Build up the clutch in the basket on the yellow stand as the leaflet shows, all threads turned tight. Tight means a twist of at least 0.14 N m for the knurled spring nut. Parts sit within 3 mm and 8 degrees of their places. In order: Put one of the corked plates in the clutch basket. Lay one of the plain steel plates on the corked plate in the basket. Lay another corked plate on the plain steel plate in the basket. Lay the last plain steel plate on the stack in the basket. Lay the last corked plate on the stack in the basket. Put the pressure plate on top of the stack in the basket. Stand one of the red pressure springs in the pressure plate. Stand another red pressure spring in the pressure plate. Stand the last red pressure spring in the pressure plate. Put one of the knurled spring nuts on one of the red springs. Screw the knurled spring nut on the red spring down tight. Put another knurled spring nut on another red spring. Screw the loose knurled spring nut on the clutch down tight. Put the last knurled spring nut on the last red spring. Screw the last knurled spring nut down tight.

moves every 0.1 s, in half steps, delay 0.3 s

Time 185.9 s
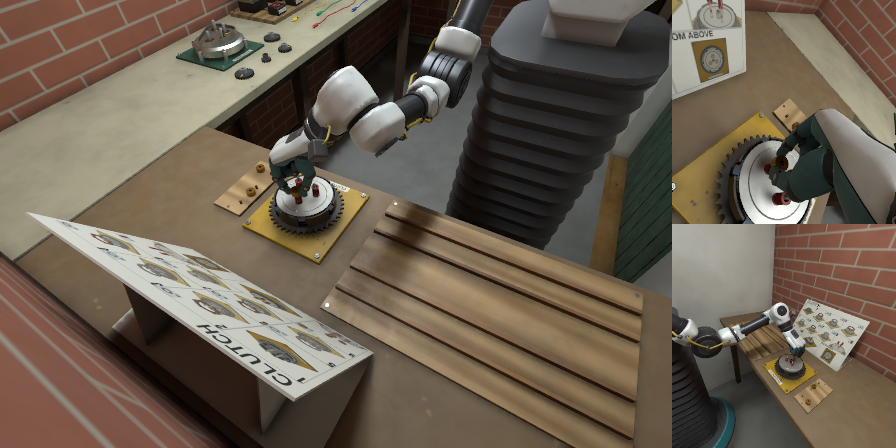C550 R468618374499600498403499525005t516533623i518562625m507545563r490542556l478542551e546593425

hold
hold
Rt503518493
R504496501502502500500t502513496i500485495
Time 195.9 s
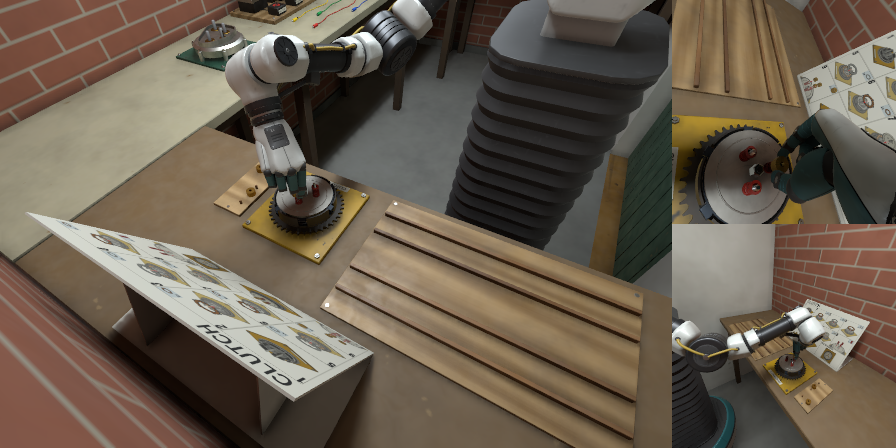C550 R468619374500600501525501403006t513531624i516561625m506544566r490540559l479540553e520583446

R504496501500612502500i502487496m500501498r500501499l500501499
R504496501500612502500t504515495i502485495
R504496499500612502500t505515496r499502499
R504496501502614502500t505513496i502485495
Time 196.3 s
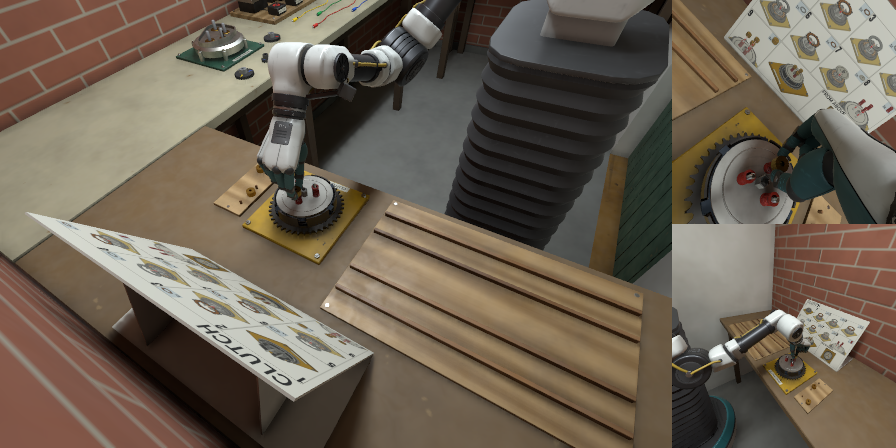C550 R468619374501600500452501412006t513532624i516562625m506545563r490541557l478541551e531594451

R504496501502612502500i502486496
R504496501502612500500t504511497i502487496
R504496501502610500500t503510497i502488496
R506496501502582500500t503509498i502489497
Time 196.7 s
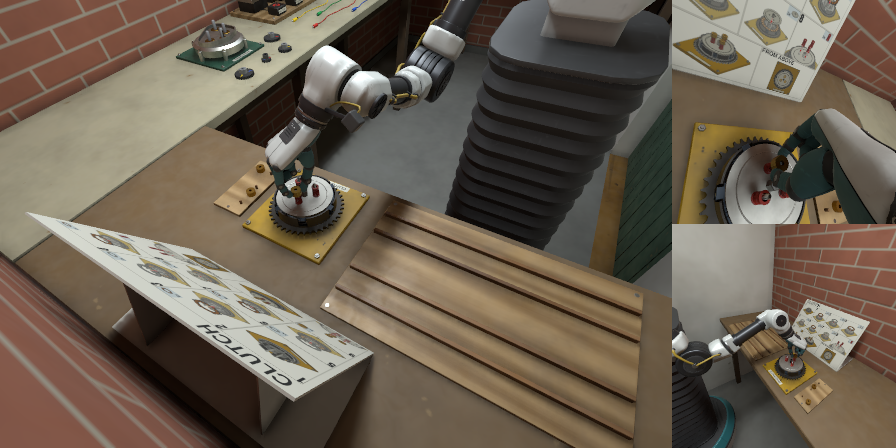C550 R468619374500600499405500470006t515533624i515562625m506545562r490542556l478542551e543597437

R506496499504540501500t502509498
hold
Rt503508498i501490497
Rt503506498i500491497
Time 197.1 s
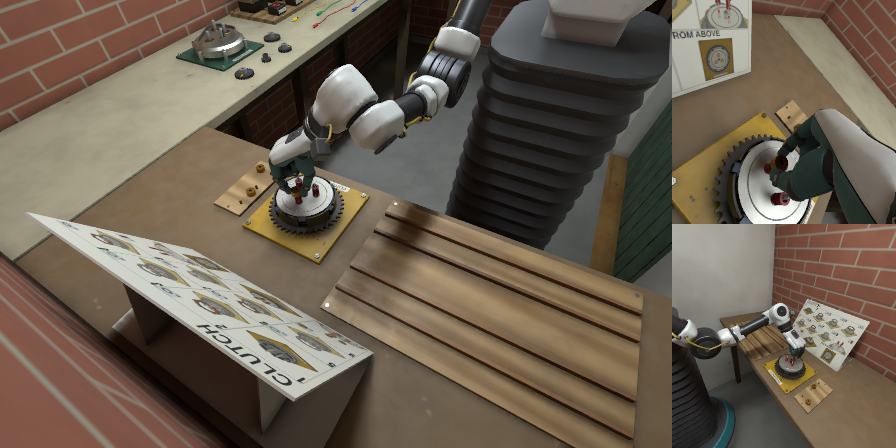C550 R468619374499600499403499524006t515533624i516562626m506545562r490542556l478542551e546593425

R504496501502504498500t502504499i500494499
R504496501500516498500t500501500i500499500
R504496501500520500500t500499500i501501500
R504496501502502500500t500497500i501503500
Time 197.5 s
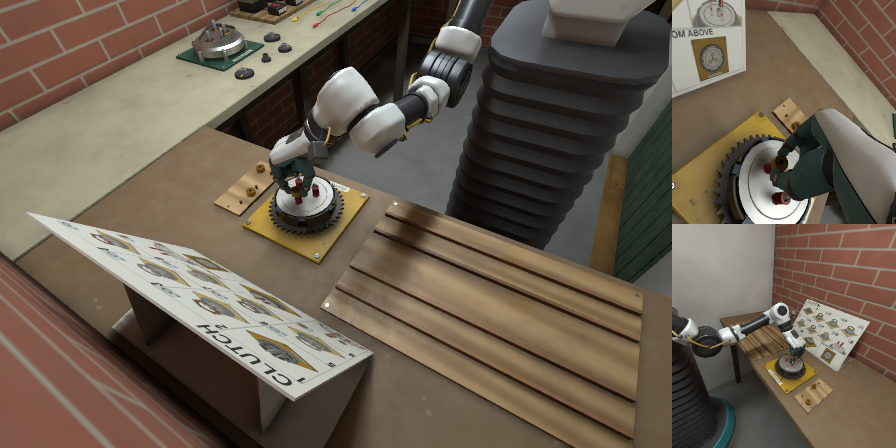C550 R468619374499600500403499525006t515533624i515563626m506545562r490542556l478542551e546592425

R504498501502472500500t500496500i500504500
R502498502500432500500
R503498504500404500500i500501500m500500502r500499501l500499501
R502494502500392500500t500499500m500499506r500497503l500500503
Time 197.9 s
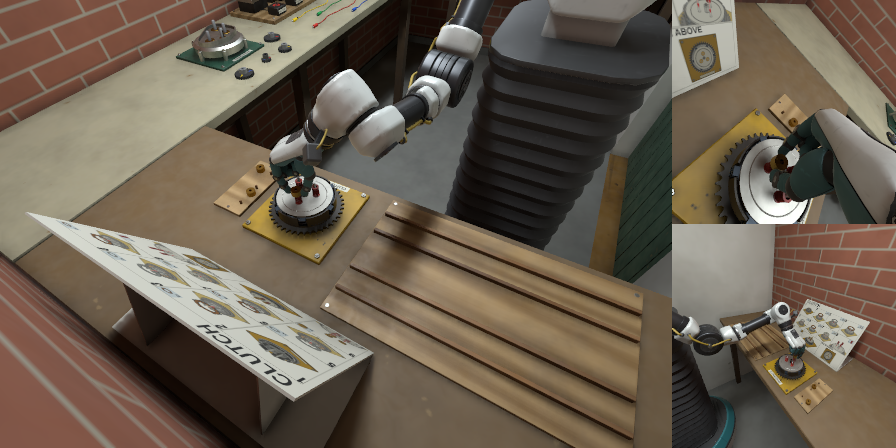C550 R469618374500600500403500526011t515530624i516566626m506545562r490542556l478542551e546592424

R502494500500390500500i499499499m500498507r500498506l500499503
R502496500500388500500m500499507l501498506
R504496499500388500500m500500505
R504496499500388500500i500499500r500500502l500500503
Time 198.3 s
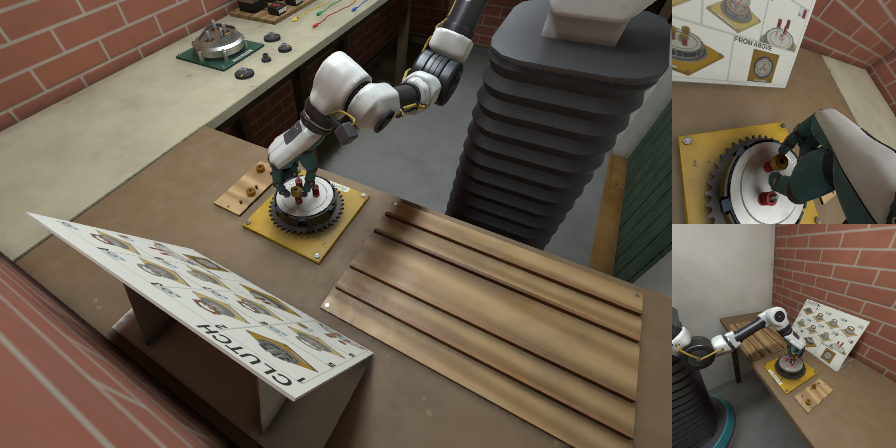C550 R468619374500600501409500458013t514528624i516567626m506544568r490540559l478541553e542597439

R504496499500388498500m500500502r500500502l500500502
R502494500498388498500m500500502r500500502
R502494502498390498500r500500502
R502494502500392498500r500500502l501500501
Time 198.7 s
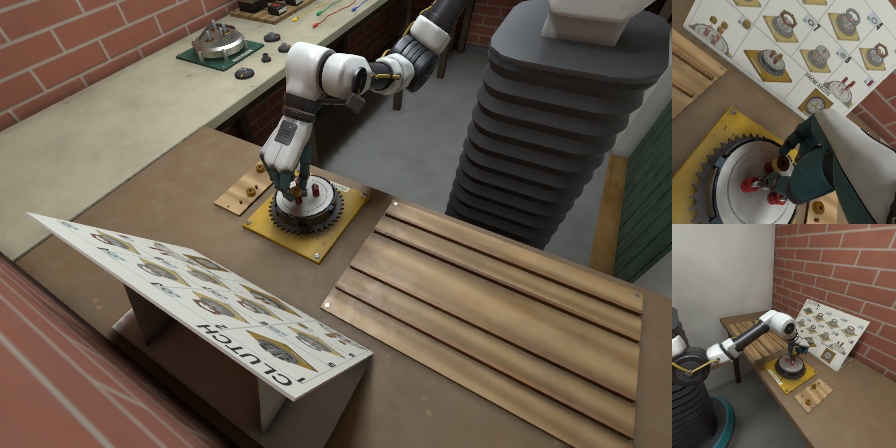C550 R469619374499600502463501407012t514528624i515567625m506543572r490540563l478540558e529593451

R502494500500396498500
R502494498500412498500
R502496500500424500500
R502496502500434500500
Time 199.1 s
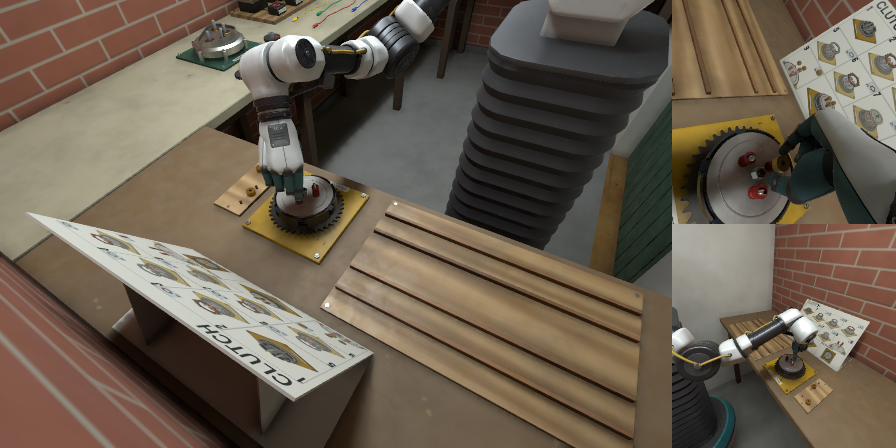C550 R468619374499600501536501407012t514528624i515566625m506543574r490540566l479539560e519581444

R504494501500452500500
R506494501500476500500
hold
R505496503t501500500
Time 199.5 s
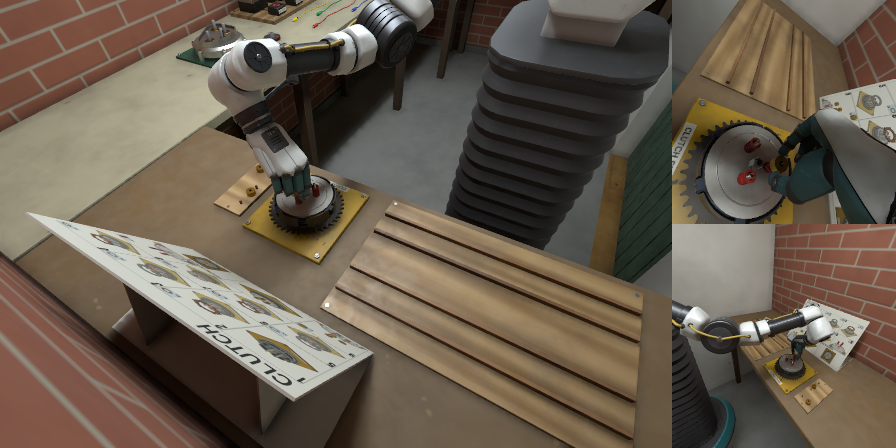C550 R468619374500600500573500432012t514528624i515566625m506543574r490540566l479539560e515568429

hold
Rt500505500i500495500
hold
Rt500503500i500497500
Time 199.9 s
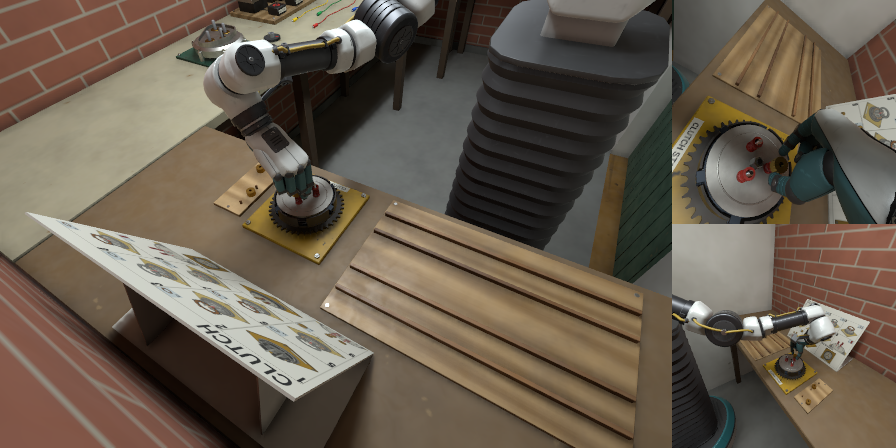C550 R468619374500600500575500434012t515527624i515566625m506543574r490540566l479539560e515567428

Rt501509497i501493497m500500499r500500499l500500499
Rt502517494i503485494m500500497r500500497l500500497
Rt502520493i503483493
R504494499500508500500t502524491i503479492m500500497r500500497l501500497
R504494499500530500500t502522492i503481493m500500497r500500497l501501498
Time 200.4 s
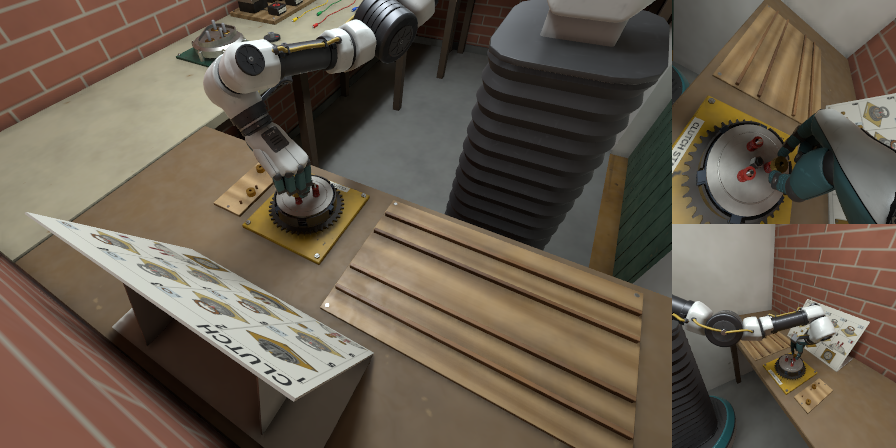C550 R468619374500600501575500434007t515531624i516561624m506543573r490540565l479539559e515567429

R502494500498552502500t502527489i504477490m500500497l501501498
R504494499498564502500t503529487i505475488m500500497r500500497l500500498
R504494501498578500500t502523491i500480491m500500497l500500498
R504494499498592500500t505521492i497483492m500500497r500501497l500500498
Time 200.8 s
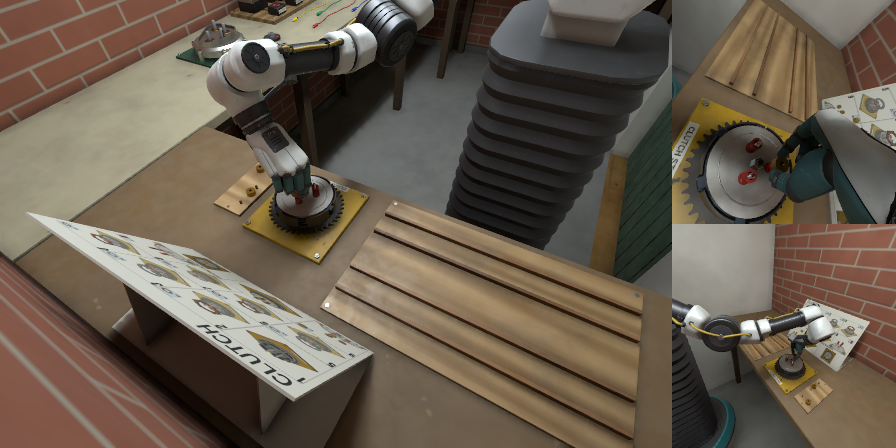C550 R468619374500600501562501422005t515532624i519560625m507543569r490540561l479540555e516573435

R500494498500606502500t507526490i502479491m500500497l500501498
R498494498500610502500r500501498l500501498
R498494500498612502500t507524491i503481492m500501498r500501499
R498494500498612502500t507522492i503482493r500501499l500501499
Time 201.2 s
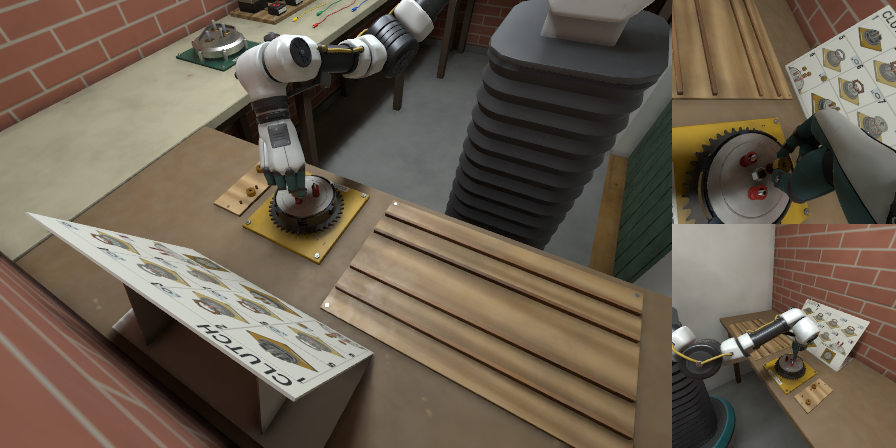C550 R469619374500600501507501400004t513532623i516559624m507543565r490541558l479540553e522587449

R498494502500612502500t507520493i502484494m500501499r500501499
R499494504500612502500t507518493i502485494r500501499
R499494504500592502500t508516494i500486494r499502499
R502496502500478500500i501487495
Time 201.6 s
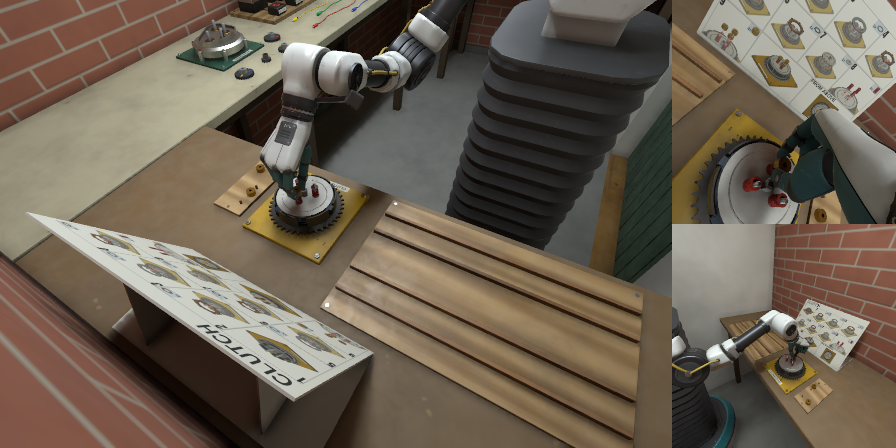C550 R469619373501600500436500423004t512533623i518560624m507544563r490542556l478542551e535596448

Rt503511496i501488495
Rt497508498i502489496
R501496510
Ri501488496
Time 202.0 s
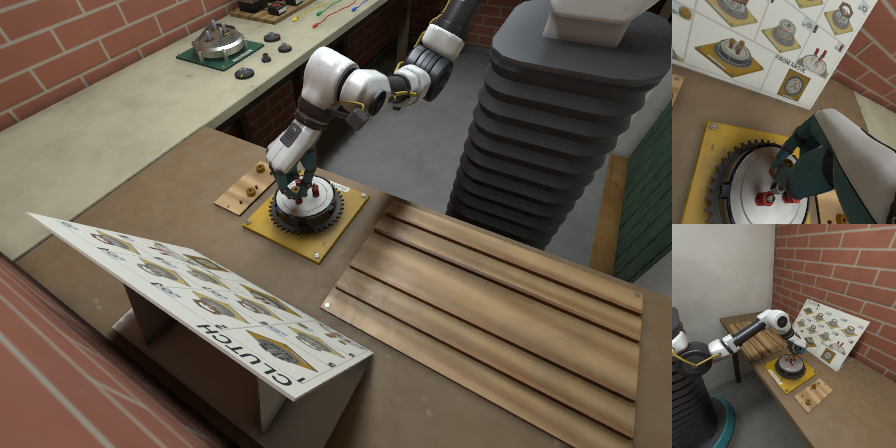C550 R469619372501600499427500431000t522544620i517556623m507545563r489543556l478542551e537597446

R499496508502504502500
R496498513504514501500t494497501i500493498m500500502r500498502l500500501
R495498519506520501500t494486504i500504501m500499507r501496504l501498505
R495498519506504501500t494480505i499510502m500497508r500499506
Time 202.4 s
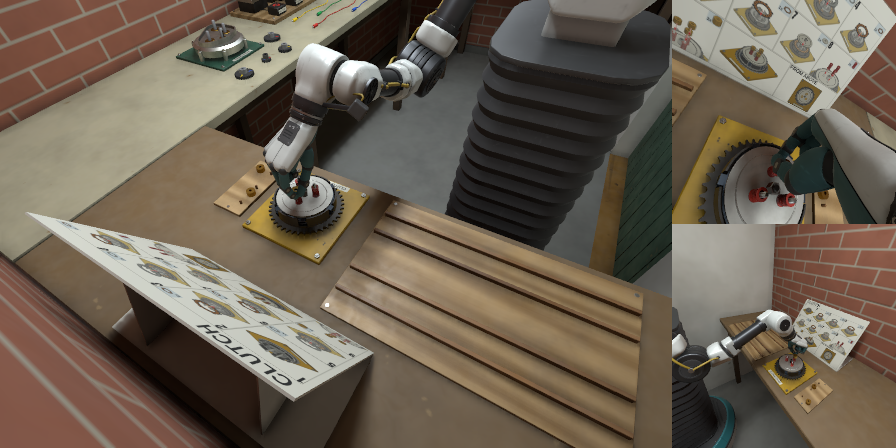C550 R469619372501600499429499429000t521548619i516556624m507545563r489543556l478542551e537597446

R495498519504480501500t492478505i498510501m500499508r500499505l501498506
R496500517504462499500t489476505i498508500
R500506514504458499500t487477504i500503500m499501503r500500502
R500500502500470500500t494492501i500500501r500500502l500500502
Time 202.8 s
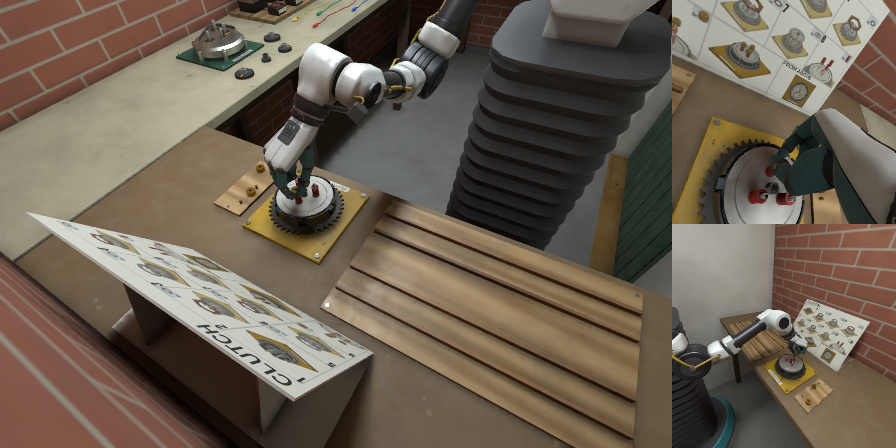C550 R469617373499600500428499431000t525541621i516564625m507542571r490541562l479540556e537597446

R504498497500486500500t500502500i500499500r500500502
Rt502506500r500500502
Rt503506499r500500502
hold
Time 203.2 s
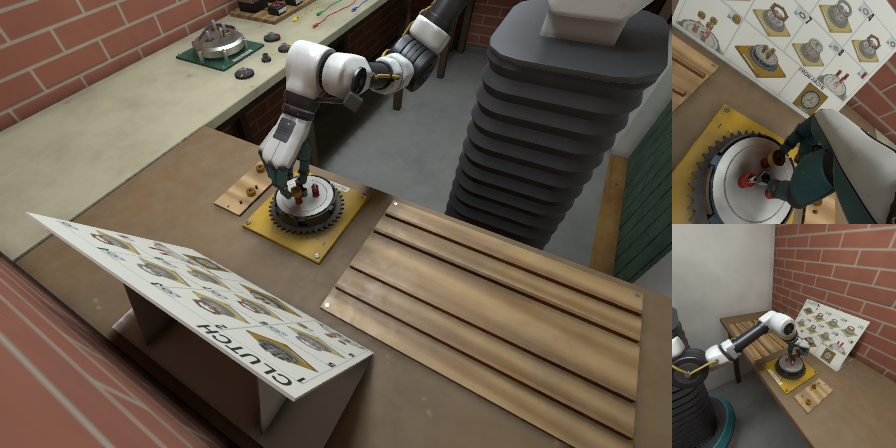C550 R468619375500600501443500418019t512521625i515567626m506543574r490540564l478539560e533595450

R502496502
hold
hold
R502496500
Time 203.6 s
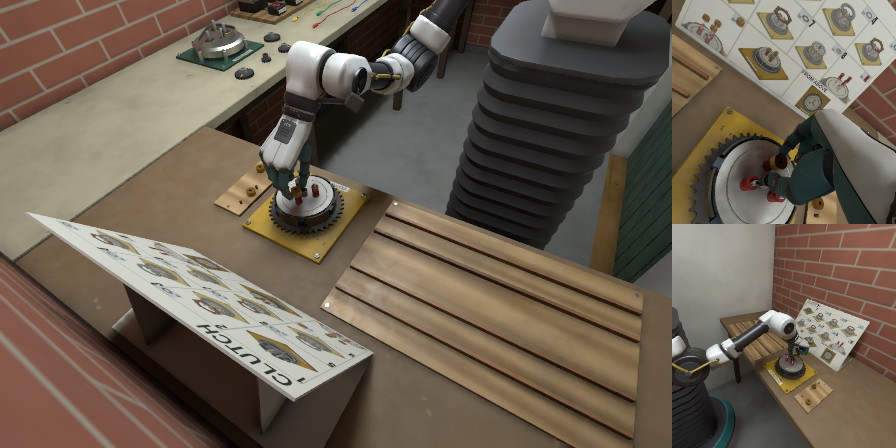C550 R468619375500600501443501418012t515527624i515567625m506543574r490540566l478539560e533595450

hold
R502496500
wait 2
R504496499
R505496495498500500500
R505496493
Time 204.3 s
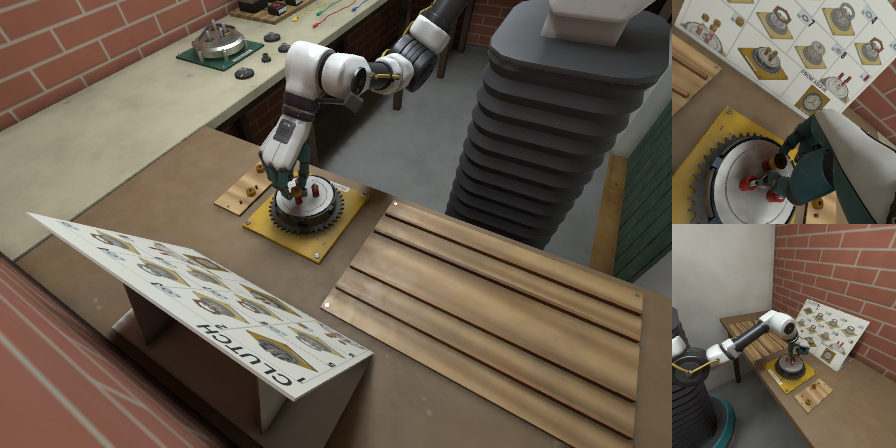C550 R468619375500600501443501418012t515528624i515567625m506543574r490540566l478539560e533595450

hold
hold
hold
Rt500505500i501494500
R503496504t500502500i500497500
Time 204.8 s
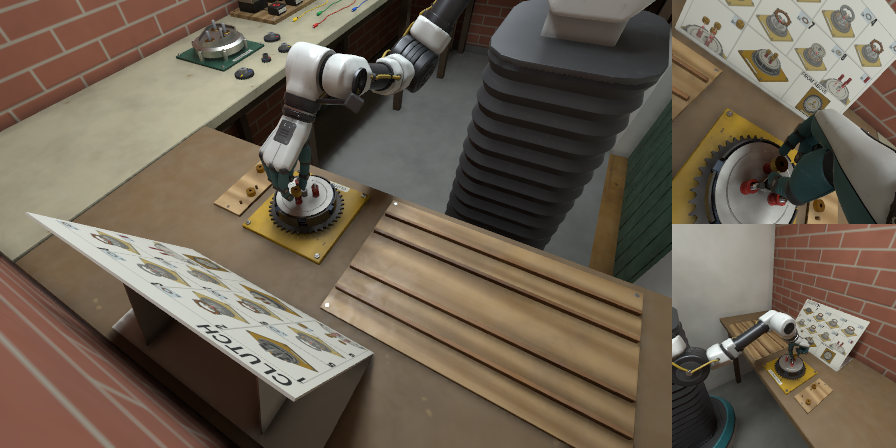C550 R468619374500600500443500418012t515528624i515567625m506543574r490540566l478539560e533595449

Rt501514496i502486496m500500498r500500498l501500498
Rt500501500i500498500m500501500r500500499l501500500
Rt501514496i502484495m500500499r500500498l500500498
Rt503526490i505472488m500500497r500500497l500500497
Rt504533484i507466482
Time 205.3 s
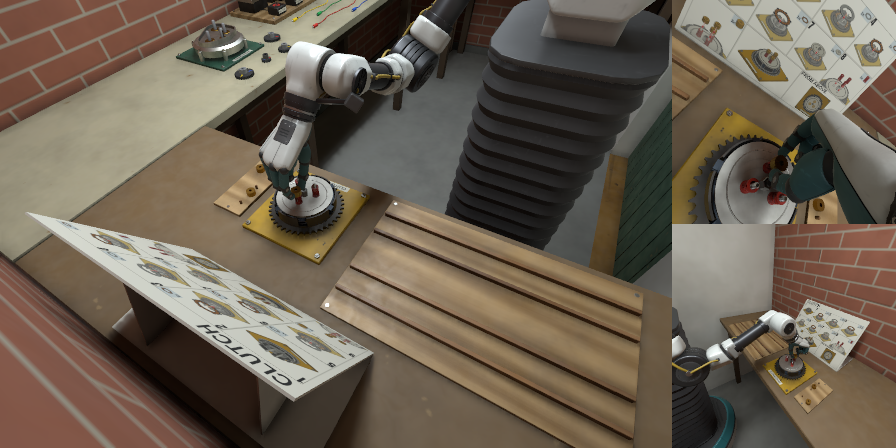C550 R468619374500600500443500418007t516531624i516563625m506544573r490540565l479539559e533595450

R502496502500502500500m500500497r500500497l501501498
R504496501500516500500t503533484i507466482m500500497r500500497l501501498
R504496499500532500500m500500497l501501498
R504496499500540500500m500500497r500501497l500500498
R502496502500542500500m500500497l500500498
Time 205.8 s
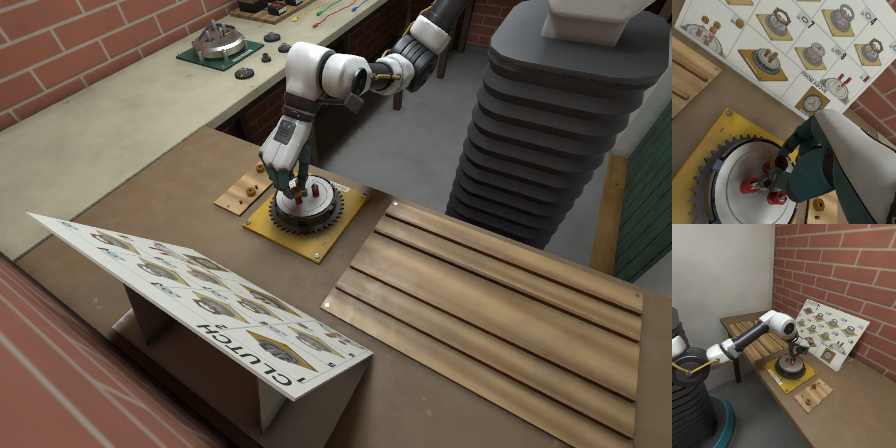C550 R468619374500600500442500419004t517533623i515561625m506544570r490540562l479540556e534595449

R502496502500542500500
R502496502500542500500t507533484m500500497r500501498l500501498
R500496502500542500500
R501496504502542500500
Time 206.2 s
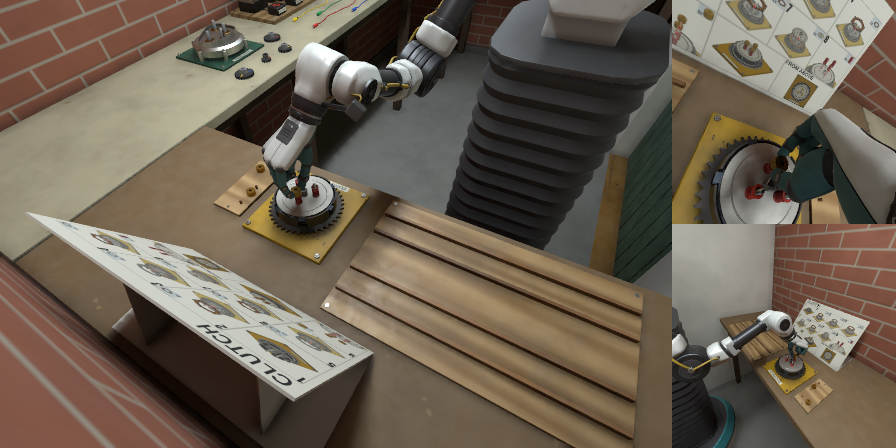C550 R468619374500600500422500437004t512534623i516561625m506544566r490541558l479540553e539597444

R501496504502544502500t512533484m500501499r500501499l500501499
R501496504502544502500
R501496506502544500500t515533484i505468483r499501499
R501496506502540500500
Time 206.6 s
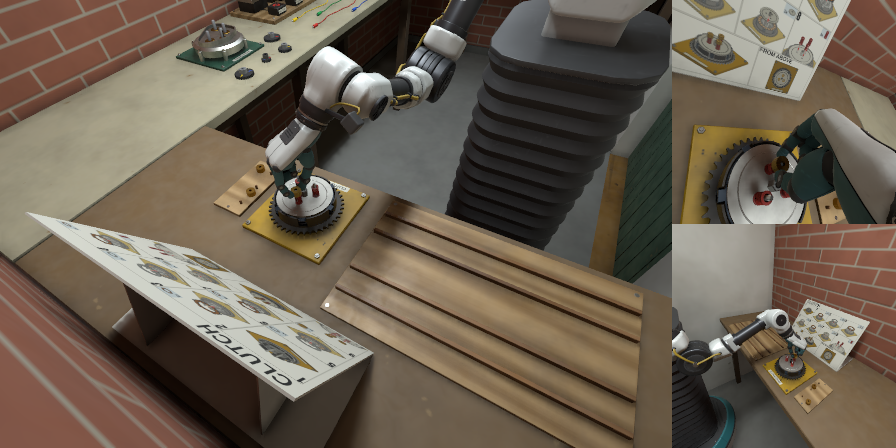C550 R468619373501600499408500461003t508534623i517560625m506544564r490542557l478541552e543597438

R503496508502526500500t519533485i505469484
hold
R503496508t520532485i504471485
R504496501500500500500t521532485i504472485
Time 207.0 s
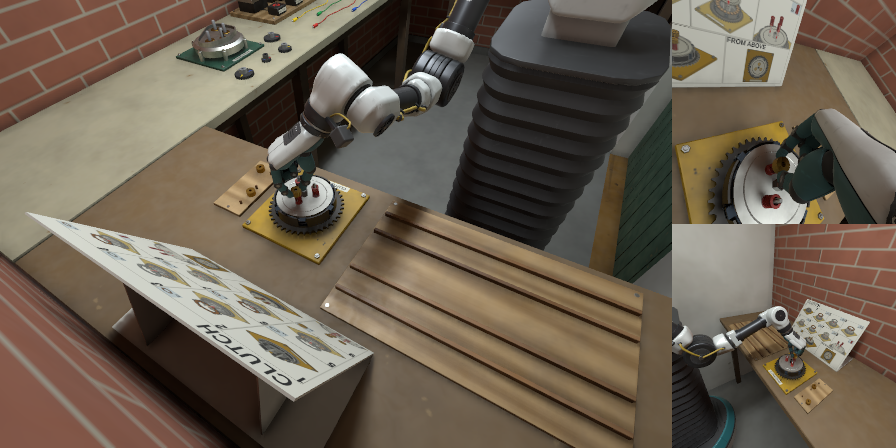C550 R468619373500600499401500488002t505534622i518559624m506545563r490543556l478542551e545596432

hold
hold
Rt522532485i504472486
hold
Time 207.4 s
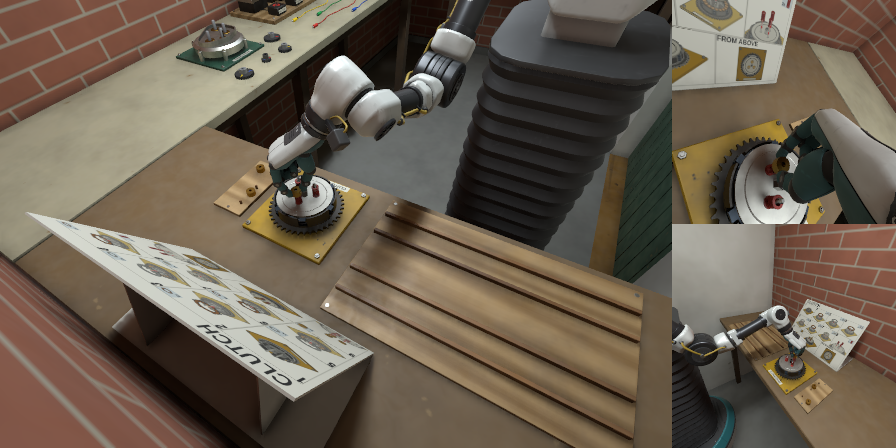C550 R468619373500600499401500490003t506534623i518559625m506545563r490543556l478542551e545596432

Rt515525491i502478490
Rt506509498i501492497
R502496502t499499500i499501500
Rt499496500i498503500
